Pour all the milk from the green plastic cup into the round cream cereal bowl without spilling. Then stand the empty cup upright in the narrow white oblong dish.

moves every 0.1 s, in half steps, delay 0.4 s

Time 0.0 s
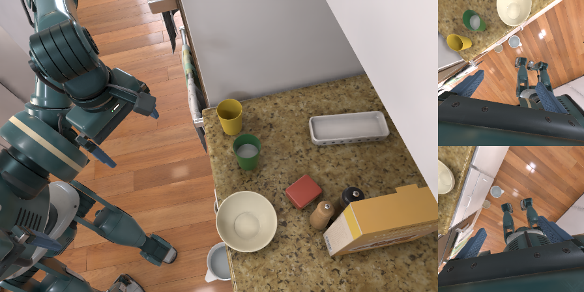C561 R409617260500600501442501419110e360575205 L446614320500600501442500418110e410578383

hold
R500502500 L500502500
R500510500e500510500 L500510500e500510500
R500522500e500524500 L500522500e500524500
R500534500e500536500 L500534500e500536500
R500542500e500542500 L500542500e500542500
R500550500e502546499 L500550500e501546502
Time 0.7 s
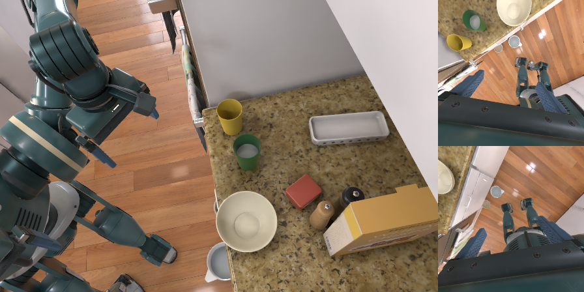C561 R409617260500600501442501419110e360575205 L446614320500600501442500418110e410578383

R500556500e502546496 L500554500e502548503
R500550500e501544497 L500550500e502546503
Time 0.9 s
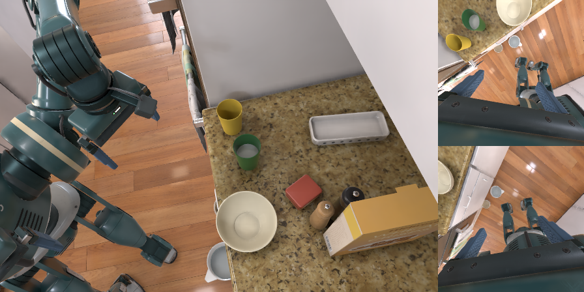C561 R409619260500600501442501419110e360578205 L446617320500600501442500418110e410580383

R500544500e500542500 L500544500e500542500
R500538500e498542501 L500540500e499540498
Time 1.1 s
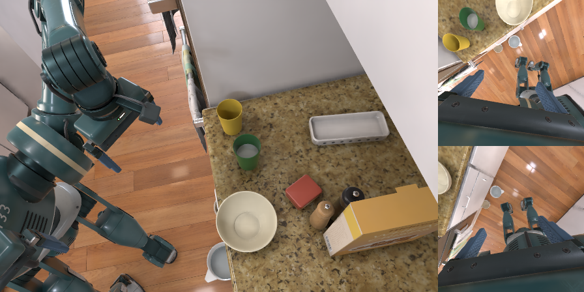C561 R409624260500600501442501419110e360582205 L446621320500600501442500418110e411584384

R500540500e500542500 L500540500e499542498
R500542500e500542500 L500542500e500544500
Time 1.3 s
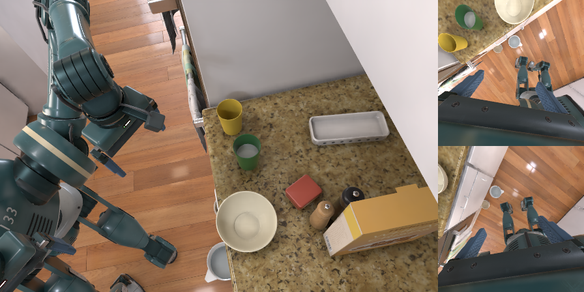C561 R409628260500600501442501419110e360587205 L446625320500600501442500418110e411590384

R500542500e500542500 L500542500e500542500
R500542500e500542500 L500542500e500542500
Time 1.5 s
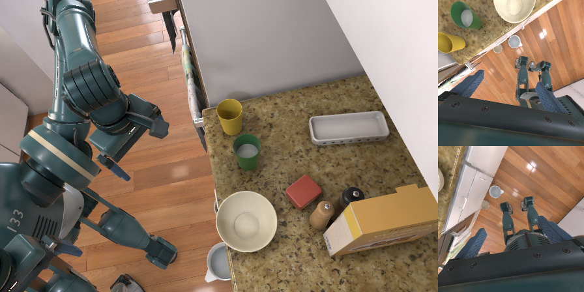C561 R409634260500600501442501419110e360591204 L446632320500600501442500418110e411594384

R500540500e500542500 L500540500e500542500
R500542500e500542500 L500542500e500542500
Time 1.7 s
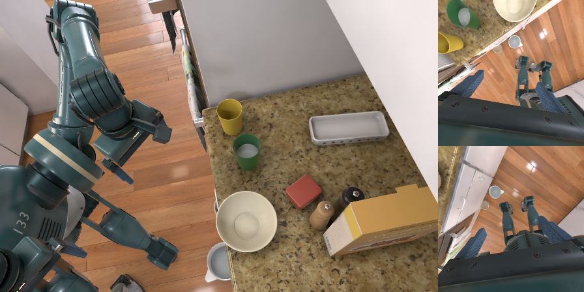C561 R409638260500600501442501419110e360596204 L446636320500600501442500418110e411598384

R500542500e500542500 L500542500e500542500
R500542500e500542500 L500542500e500542500
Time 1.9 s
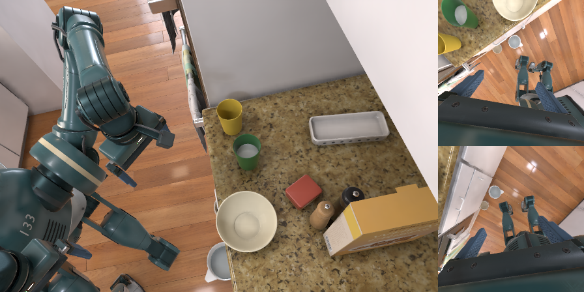C561 R409643260500600501442501419110e360600204 L446640320500600501442500418110e411603384

R500540500e500542500 L500540500e500542500
R500542500e500542500 L500542500e500542500
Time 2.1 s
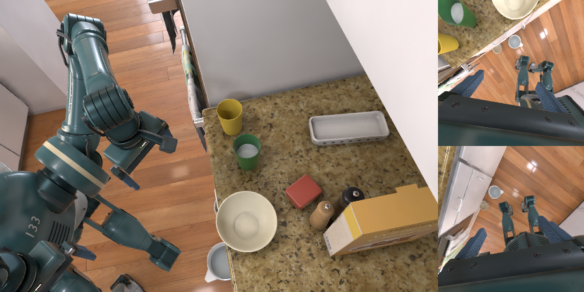C561 R409647260500600501442501419110e360605204 L446645320500600501442500418110e411607384

R500542500e500542500 L500542500e500542500
R500542500e500542500 L500542500e500542500
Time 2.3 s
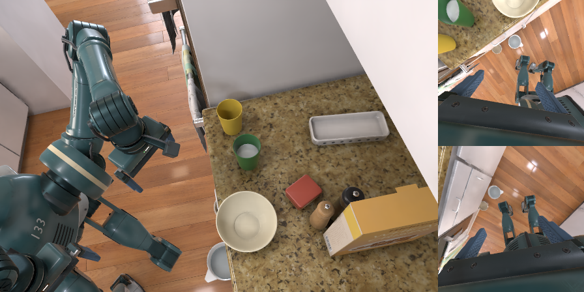C561 R409652260500600501442501419110e360609204 L446649320500600501442500418110e411612384

R500542500e500542500 L500542500e500542500
R500538500e499540503 L500538500e499540498
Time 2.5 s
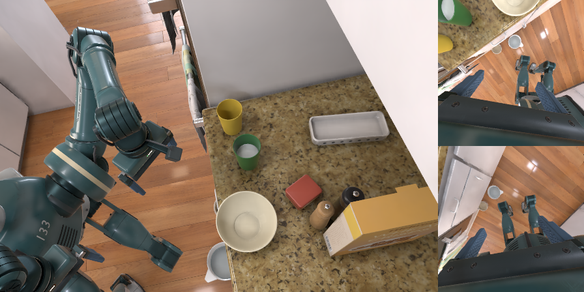C561 R409656260500600501442501419110e360613204 L446653320500600501442500418110e411616384

R500528500e498538504 L500528500e497538495
R500518500e498526504 L500518500e498526497
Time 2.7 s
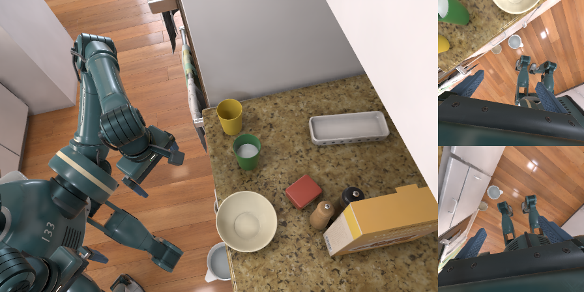C561 R409661260500600501442501419110e360618204 L446658320500600501442500418110e411621384

hold
hold
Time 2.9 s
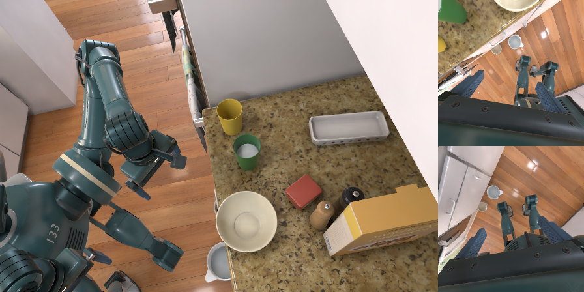C561 R409665260500600501442501419110e360622204 L446662320500600501442500418110e411625384

hold
hold
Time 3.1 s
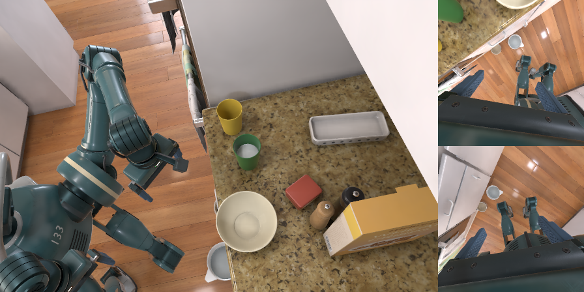C561 R409668260500600501442501419110e360626205 L446666320500600501442500418110e411629384

hold
L505502504498498497500
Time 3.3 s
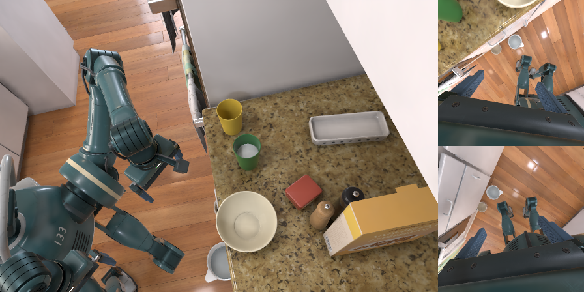C561 R409669260500600501442501419110e360628205 L446666320500600501442500418110e411631383

L511504509496494491500e505520518
L525506519493488483500
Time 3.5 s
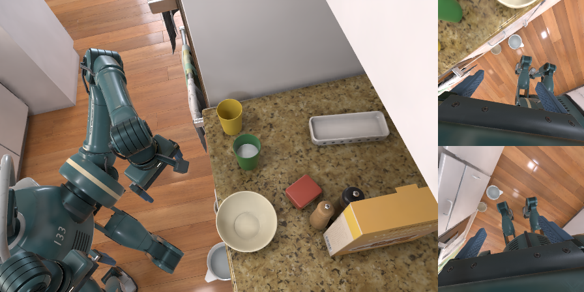C561 R409669260500600501442501419110e360628205 L446667320500600501442500418110e411630383

L540508526489484474500
L553506534486476466500
L563504539484468460496
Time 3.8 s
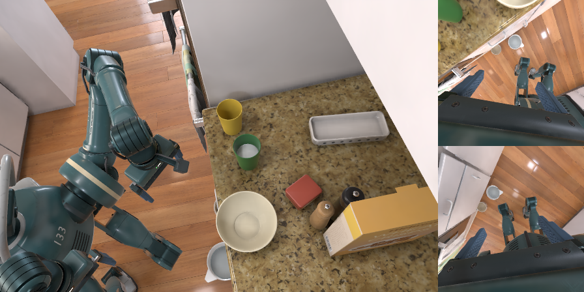C561 R409669260500600501442501419110e360628205 L447667320500600500443500418110e410631384

L574498541488462457500e476530531
L578494539490460458496
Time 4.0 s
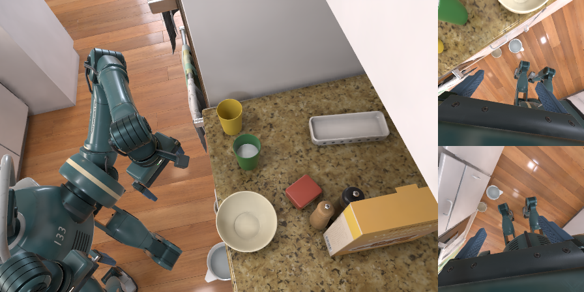C561 R409669260500600501442501419110e360628205 L449667322506600498446502416110e411634387

L579488538493456459500
L578488536493456459496
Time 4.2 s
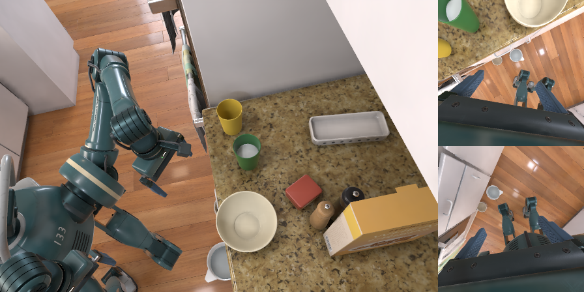C561 R409669260500600501442501419110e360628205 L454668325518598494453503412110e410638391

L579488533495454462500
L575492528496454466495
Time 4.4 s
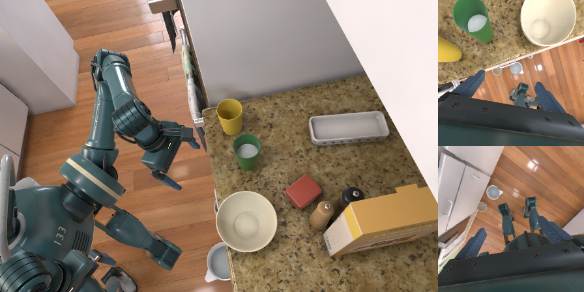C561 R409669260500600501442501419110e360628205 L462668330534594493466505406106e408642395

L569498523497458471500
L560504520497464475500e517480479
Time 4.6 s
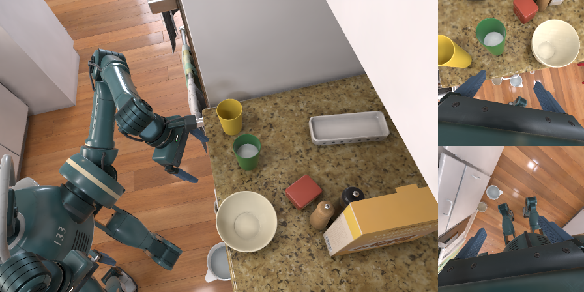C561 R409669260500600501442501419110e360628205 L470667334548588497482506402102e405643396

L547506516498470480500e530494487
L537508511499478484500e529498490
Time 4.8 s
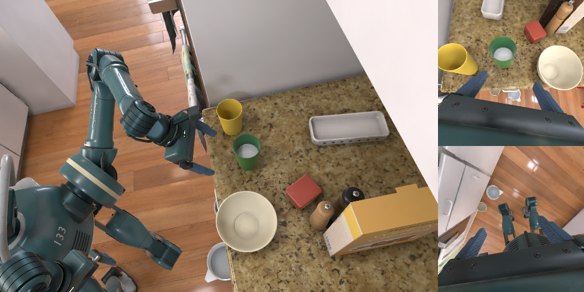C561 R409669260500600501442501419110e360628205 L478666338560580504499506400098e404642396

L522508507500486490500
L512506504499492496500
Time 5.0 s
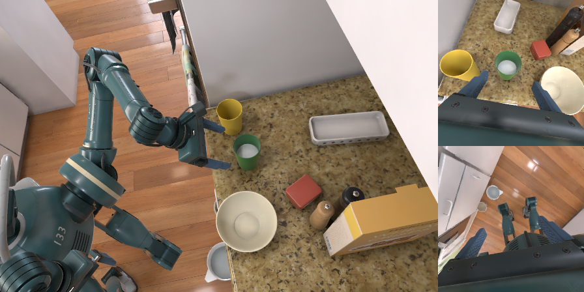C561 R409669260500600501442501419110e360628205 L486665340567573513515504401093e405638393

hold
hold
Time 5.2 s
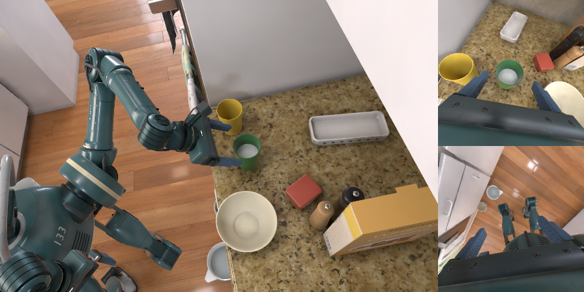C561 R409669260500600501442501419110e360628205 L491666342571568521527502404093e408637391

hold
L496510498500500500497
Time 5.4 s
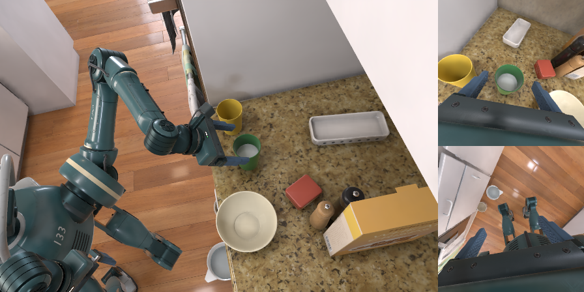C561 R409669260500600501442501418110e360628205 L493667343572565524531500405093e410637390

L491522497502500499496
L492540498
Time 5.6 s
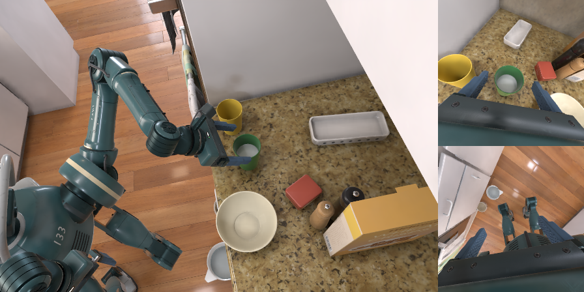C561 R409669260500600501442501419110e360628205 L494667343572565525533500406093e410637390

L498552501500500500496
L516558506
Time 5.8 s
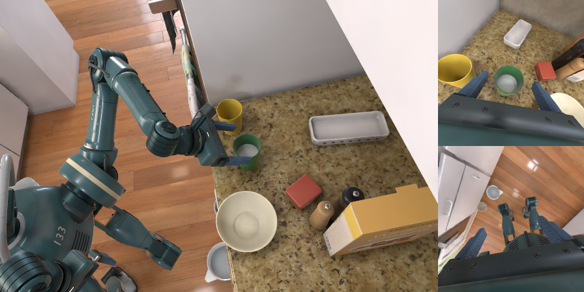C561 R409669260500600501442501419110e360628205 L494667343572565525533500406093e410637390

L531552510500500500496
L536542514
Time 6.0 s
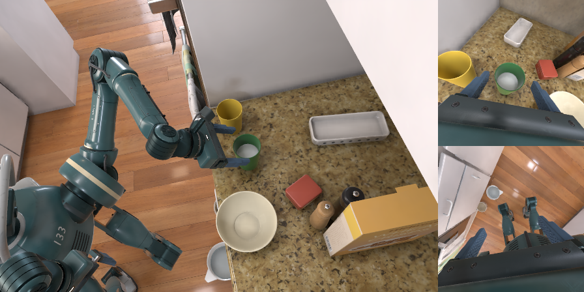C561 R409669260500600501442501419110e360628205 L493670343572564526533500406089e410637390

L532532512500500500496
L523520508
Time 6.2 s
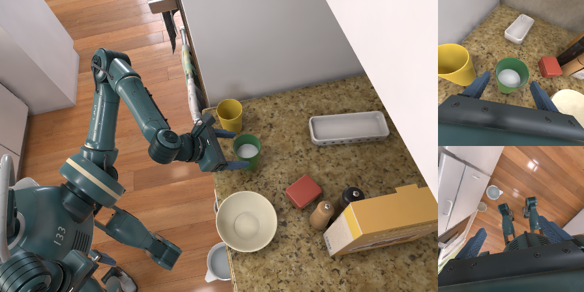C561 R409669260500600501442501419110e360628205 L493676343572564526533500406085e411638391

L512512504
L506506501
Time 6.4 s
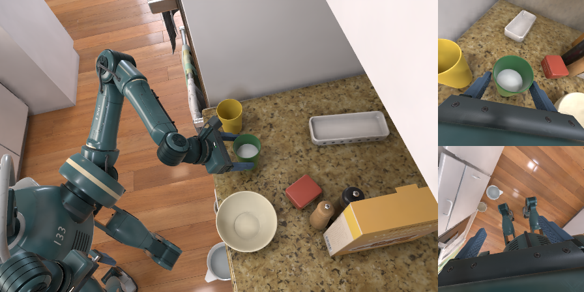C561 R409669260500600501442501419110e360628205 L497681344572564526534500406081e414640391

hold
hold
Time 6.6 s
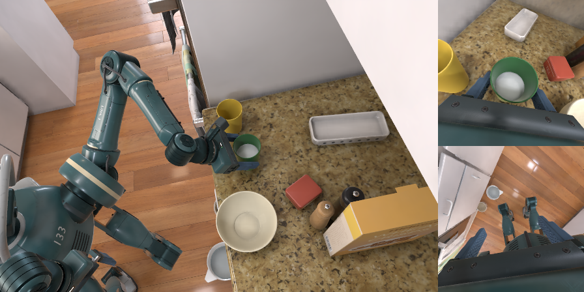C561 R409669260500600501442501419110e360628205 L500684346572564526534500406077e416642392

L500498500500500500496
hold
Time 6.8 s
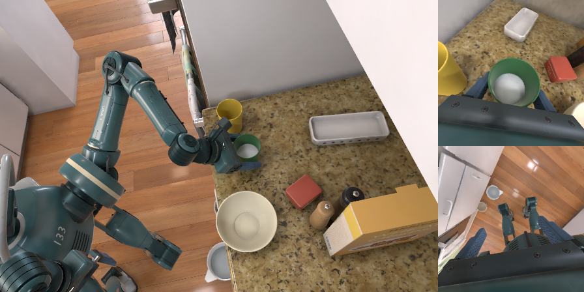C561 R409669260500600501442501419110e360628205 L501685346572564526533500406077e417642392

L500500500500500500496
L498500501
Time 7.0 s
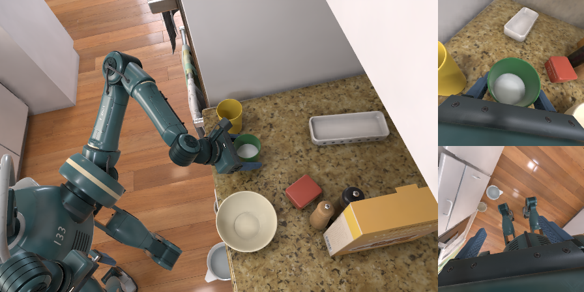C561 R409669260500600501442501419110e360628205 L502686346572564526534500406077e417643392

L498500501500500500496
hold
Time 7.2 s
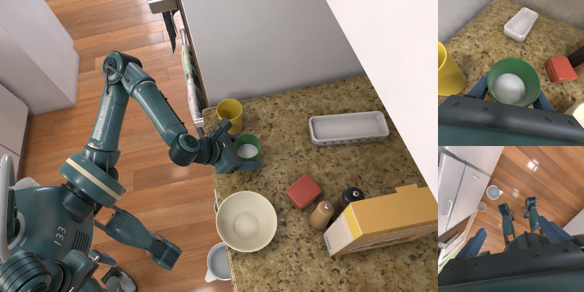C561 R409669260500600501442501419110e360628205 L502685346572564526533500406073e417643392

hold
hold
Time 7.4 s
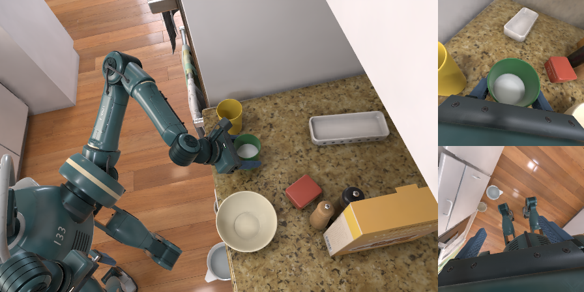C561 R409669260500600501442501419110e360628205 L502685346572564526533500406069e417642392

L500494500
L500484500
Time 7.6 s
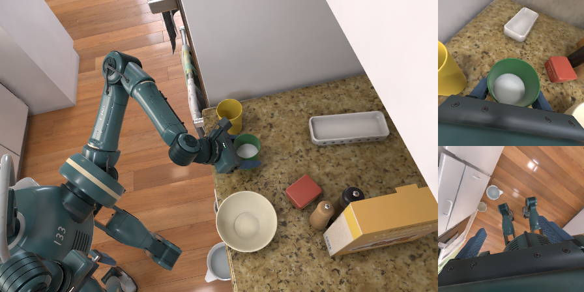C561 R409669260500600501442501419110e360628205 L501685346572564526533500406069e417643392

L498466497500502500500
L491450494500506500500
